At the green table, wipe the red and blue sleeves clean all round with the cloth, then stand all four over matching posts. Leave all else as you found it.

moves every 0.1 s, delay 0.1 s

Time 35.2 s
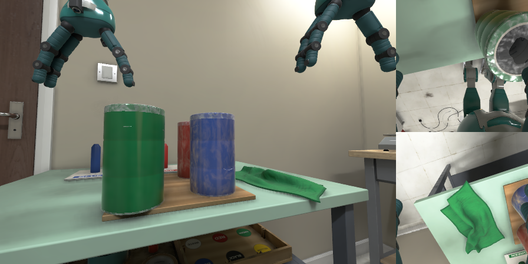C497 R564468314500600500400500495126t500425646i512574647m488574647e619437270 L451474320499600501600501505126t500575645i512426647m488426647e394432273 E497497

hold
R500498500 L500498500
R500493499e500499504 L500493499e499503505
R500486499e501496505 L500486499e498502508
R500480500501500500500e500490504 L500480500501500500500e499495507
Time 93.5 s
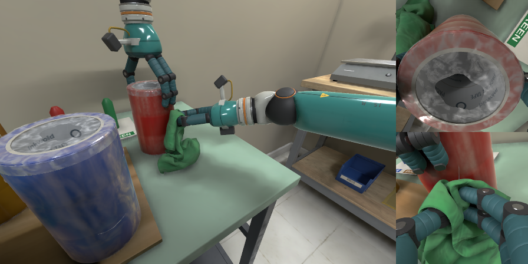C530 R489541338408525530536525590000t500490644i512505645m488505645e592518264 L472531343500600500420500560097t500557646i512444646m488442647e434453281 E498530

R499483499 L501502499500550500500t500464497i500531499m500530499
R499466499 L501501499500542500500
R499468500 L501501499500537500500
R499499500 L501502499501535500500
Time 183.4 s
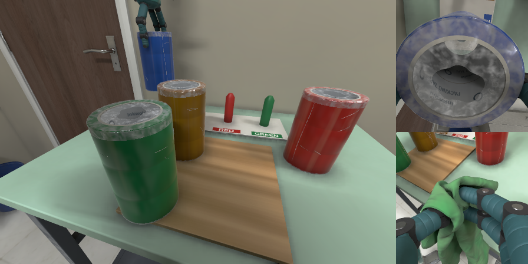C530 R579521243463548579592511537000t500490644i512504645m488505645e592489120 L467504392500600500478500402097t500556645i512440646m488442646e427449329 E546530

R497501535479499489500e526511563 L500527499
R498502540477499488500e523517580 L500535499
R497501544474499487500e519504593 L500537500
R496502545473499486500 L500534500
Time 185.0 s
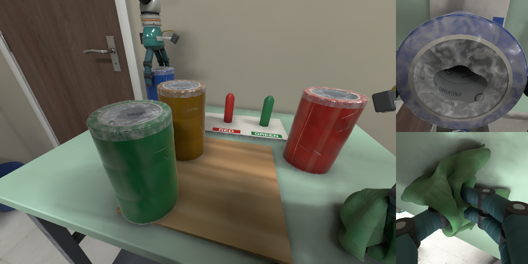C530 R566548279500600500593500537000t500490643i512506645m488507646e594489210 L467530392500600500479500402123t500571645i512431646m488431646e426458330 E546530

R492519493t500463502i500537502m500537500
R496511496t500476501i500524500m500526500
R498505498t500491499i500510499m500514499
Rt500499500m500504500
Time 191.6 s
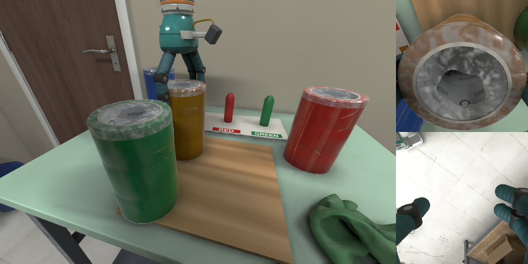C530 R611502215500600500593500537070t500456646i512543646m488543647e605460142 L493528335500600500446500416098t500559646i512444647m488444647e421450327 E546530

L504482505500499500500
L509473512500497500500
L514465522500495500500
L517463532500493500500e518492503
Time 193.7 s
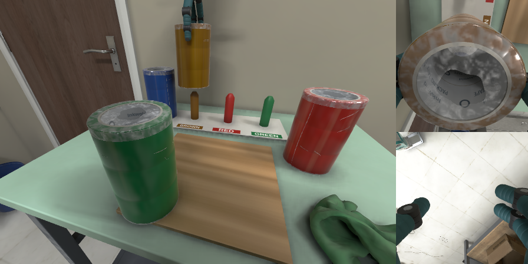C530 R611502215500600500593500537070t500456646i512543646m488543647e605460142 L498499386500600500478500402098t500559646i512444647m488444647e447448331 E546530

L500526500
L499532500
L500537500
L500540500e499513502
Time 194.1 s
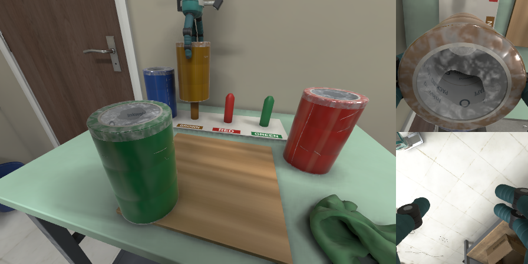C530 R611502215500600500593500537070t500456646i512543646m488543647e605460142 L498512385500600500478500402098t500559646i512444647m488444647e446453332 E546530

L500535499
L500527500t500474500i500523500m500523500
L500516500t500491501i500508501m500508501
L500508499t500501500i500499500m500499500
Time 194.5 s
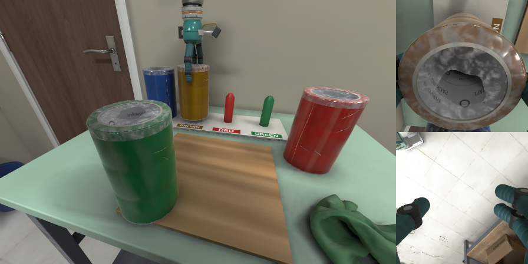C530 R611502215500600500593500537070t500456646i512543646m488543647e605460142 L498527385500600500478500402098t500559646i512444647m488444647e446459333 E546530

Lt500502500i500498500m500498500
Lt500502500i500497500m500497500
Lt500503500i500496500m500496500
Lt500506501i500489500m500490500
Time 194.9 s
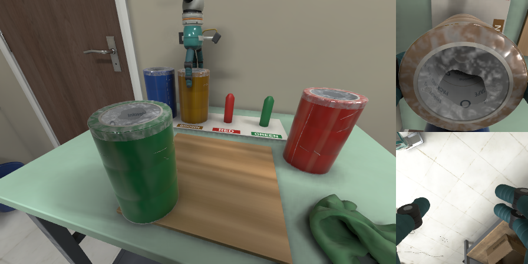C530 R611503215500600500593500537070t500456646i512543646m488543647e605460142 L498530385500600500478500402104t500563645i512442647m488441647e446460333 E546530

Lt500508500m500491500
L500500500t500508500
Lt500504500
Lt500500501
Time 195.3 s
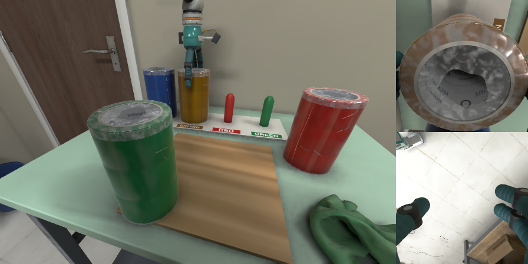C530 R611502215500600500593500537070t500456646i512543646m488543647e605460142 L498530385500600500478500402123t500571645i512431647m488432647e446460333 E546530

Lt500498500
Lt500498500
L500498500
L500494500
L500487500t500504500i500496500m500495500
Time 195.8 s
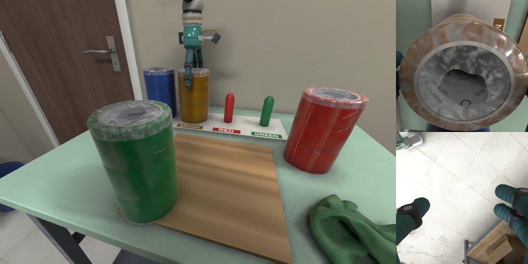C530 R611502215500600500593500537070t500456646i512543646m488543647e605460142 L498529385500600500478500402122t500570646i512431647m488431647e446460333 E546530

L501477499t500505500
L502471498
L509472492500498499500i500499500
L518478485500497497500
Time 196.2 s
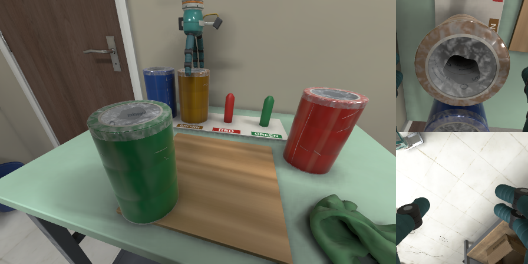C530 R611502215500600500593500537070t500456646i512543646m488543647e605460142 L499519385500600500479500402126t500575645i512426646m488426646e445456333 E546530

L530487476499496496500
L539495468499495495500
L544498464499494494500
L544499464499493494500e511495499
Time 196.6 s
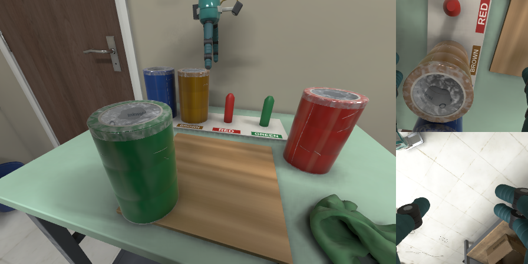C530 R611502215500600500593500537070t500456646i512543646m488543647e605460142 L513514373507600500485501401126t500576645i512426646m488426647e446453332 E546530

L545500462499494494500
L545500462499494493500
L545501464499493493500
L545501463499494493500
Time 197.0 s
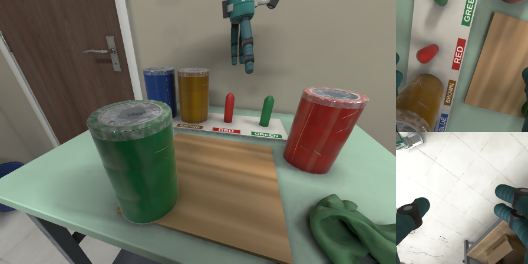C530 R611502215500600500593500537070t500456646i512543646m488543647e605460142 L533514356517599500496500400126t500575645i512426646m488426647e452452332 E546530

L545500463500494494500
L544500463500493494500e526497495
L545501463500494493500e528497493
L544501464501494493500
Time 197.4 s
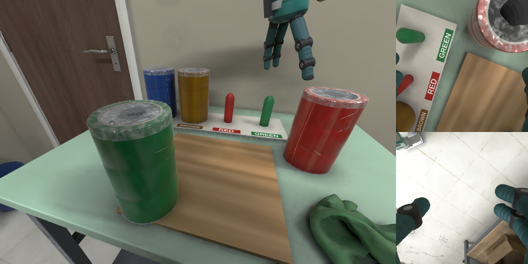C530 R611502215500600500593500537070t500456646i512543646m488543647e605460142 L553515340526597501505500400126t500575645i512426646m488426647e462452330 E546530

L538500468500495494500
L529501475500496496500
L518500486500497497500
L509500493
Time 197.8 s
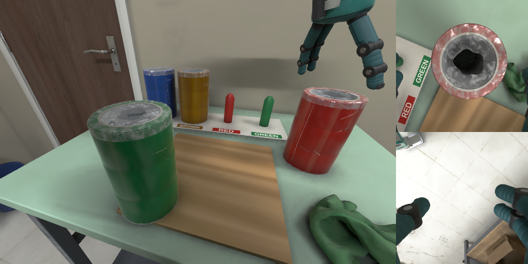C530 R611503215500600500593500537070t500456646i512543646m488543647e605460142 L569515327533594504512500401126t500575645i512426646m488426647e474452327 E546530

hold
hold
hold
L500505500
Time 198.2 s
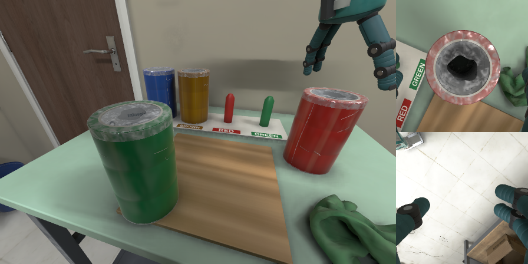C530 R611502215500600500593500537070t500456646i512543646m488543647e605460142 L570515326534594504513500401126t500575645i512426646m488426647e476452326 E546530

L500511500t500495500i500505500m500504500
L499519499i500506500m500505500
L499525499t500495500i500505500m500505500
L500527500t500496500i500505500m500504500
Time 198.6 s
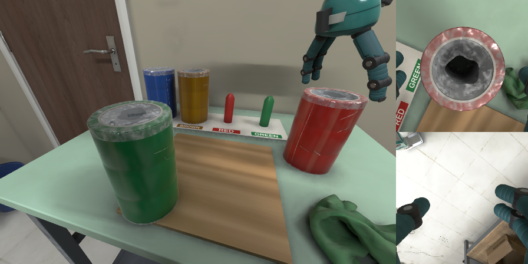C530 R611502215500600500593500537070t500456646i512543646m488543647e605460142 L570521326534594504513499401123t500571646i512431647m488431647e476454326 E546530

L500525500t500496500i500505500m500505500
L500518500501499500500i500505500
L500511500t500497500i500505500m500504500
L500505500t500497500i500505500m500504500
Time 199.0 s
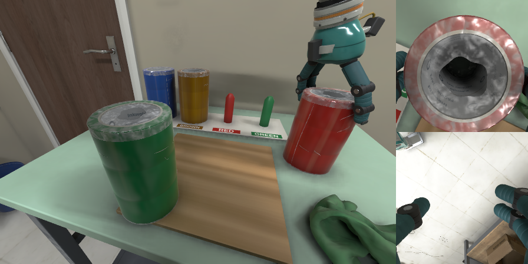C530 R611502215500600500593500537070t500456646i512543646m488543647e605460142 L570530326534594505513500401113t500566646i512437647m488436647e477459327 E546530

Lt500497500i500505500m500504500
Lt500497500i500505500m500504500
Lt500497500i500505500m500504500
Lt500501500i500505500m500504500
Li500499500m500504500
Li500499500m500504500
Lt500486501i500509501m500508501
Lt500471501i500520500m500517501
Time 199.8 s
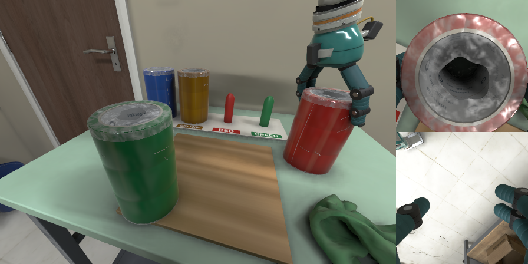C530 R611502215500600500593500537070t500456646i512543646m488543647e605460142 L570531326534594505514500401105t500565646i512443647m488443647e477460327 E546530

Lt500461498i500528499m500526500
Lt500465499i500529499m500527500
Lt500464498i500530498m500529499
Lt500465498
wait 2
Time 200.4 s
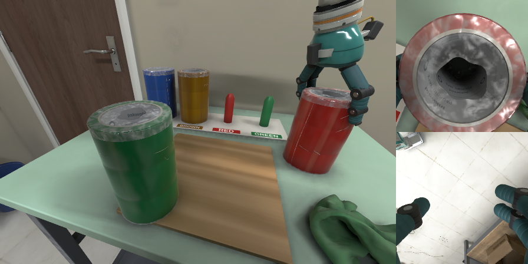C530 R611502215500600500593500537070t500456646i512543646m488543647e605460142 L570531326534594505513501401098t500559646i512445647m488443647e477460327 E546530

L500499500
L499496500
L498490501
L495482503
L486474508500498499500
L475469514500496500500
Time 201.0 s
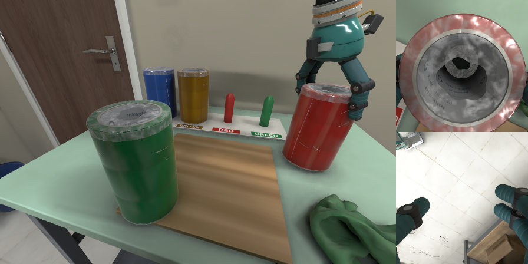C530 R611502215500600500593500537070t500456646i512543646m488543647e604460142 L569528327534594505514500401098t500559646i512445647m488443647e475458327 E546530

L466467521499494500500e466479507
L461468527499493500500e461481506
L460470532500492500500e461485504
L463469534500493500500e465487502
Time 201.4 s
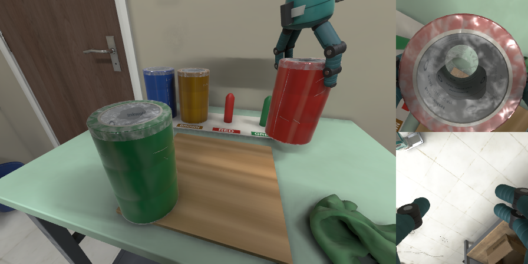C530 R611502215500600500593500537070t500456646i512543646m488543647e605460142 L555515336533594507522500402098t500559646i512445647m488443647e461450330 E546530

L465470536500493500500e470489500
L468472539500492500500e476491499
L472473543500492500500e482493498
L474480545500492501500e489497499
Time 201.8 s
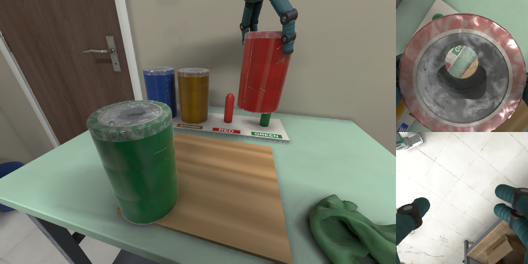C530 R611502215500600500593500537070t500456646i512543646m488543647e604460142 L540502352533594512533500406098t500559646i512445647m488443647e447446330 E546530

L478486546500492500500e495500500
L482492543500493500500e499502500
L487497532501495500500e503503501
L493500519501497500500e504502501
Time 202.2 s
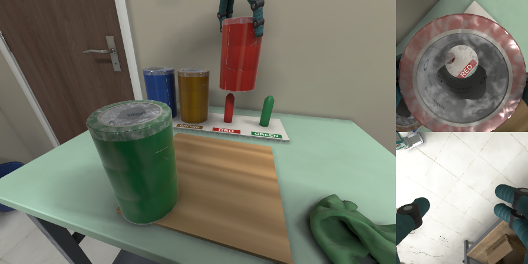C530 R611502215500600500593500537070t500456646i512543646m488543647e605460142 L530496372531594515544500410098t500559646i512445647m488443647e445445330 E546530

L497498509
hold
L500498499500500500500
hold
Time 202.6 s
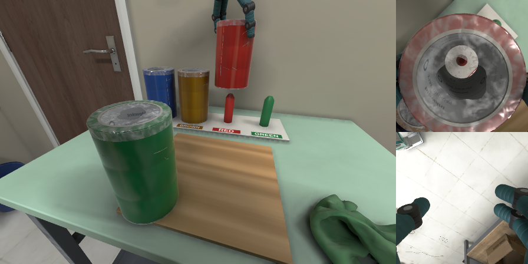C530 R611502215500600500593500537070t500456646i512543646m488543647e605460142 L528497378531594516546500411098t500559646i512445647m488443647e445446330 E546530

L500499499
L500503499
L501507500
L501514500
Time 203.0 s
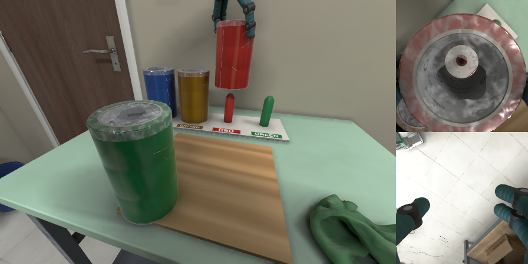C530 R611502215500600500593500537070t500456646i512543646m488543647e605460142 L528498378531594516546500411098t500559646i512445647m488443647e445447330 E546530

L501520500
L500527500
L500531500
L500537500
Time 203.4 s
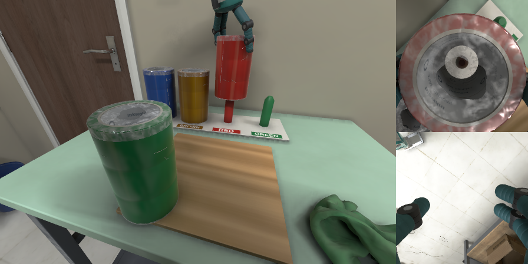C530 R611502215500600500593500537070t500456646i512543646m488543647e605460142 L529507378530594516546500411098t500559646i512445647m488443647e446450331 E546530

L500540500
L499536500
L499529500t500474500i500523500m500522500
L500518499t500491501i500508501m500508501
